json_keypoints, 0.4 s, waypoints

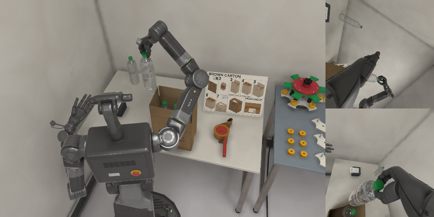R 485 -143 1392, 4 3 -100, 82 57 5, 16, tips 15 32 124, 24 67 125, 6 59 125, -10 43 56, -22 42 51. L 348 252 1219, 12 -48 87, -92 27 27, 28, tips 56 -104 74, 27 -140 101, 4 -154 102, -18 -145 97, -40 -123 85. Base. Camera -718 -228 2228, 69 2 -73, -6 -100 -7
{"right": {"points": [480.4, -146.8, 1512.3, 470.0, -153.2, 1391.6, 499.4, -132.6, 1393.3], "thumb": [14.8, 32.0, 123.7], "index": [23.6, 66.8, 125.3], "middle": [5.7, 59.2, 124.7], "ring": [-10.0, 42.6, 56.0], "little": [-21.8, 42.0, 50.9]}, "left": {"points": [334.4, 310.0, 1114.4, 326.0, 258.9, 1225.4, 370.7, 245.8, 1212.2], "thumb": [55.7, -103.7, 74.3], "index": [26.6, -140.4, 100.9], "middle": [4.5, -153.8, 101.7], "ring": [-18.1, -145.4, 96.9], "little": [-40.4, -123.0, 85.0]}, "base": [0.0, 0.0, 0.000]}

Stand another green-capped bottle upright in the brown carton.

{"right": {"points": [395.4, -203.3, 1515.5, 392.6, -206.2, 1395.1, 407.9, -191.6, 1396.3], "thumb": [16.7, 50.1, 117.7], "index": [21.7, 52.4, 120.9], "middle": [5.8, 55.3, 122.8], "ring": [-10.5, 42.1, 56.5], "little": [-21.4, 42.0, 50.8]}, "left": {"points": [333.6, 309.7, 1114.7, 325.2, 258.6, 1225.7, 369.8, 245.6, 1212.5], "thumb": [55.0, -103.7, 74.3], "index": [27.0, -143.3, 97.1], "middle": [4.5, -153.7, 101.9], "ring": [-18.1, -145.3, 97.0], "little": [-39.6, -122.6, 85.4]}}
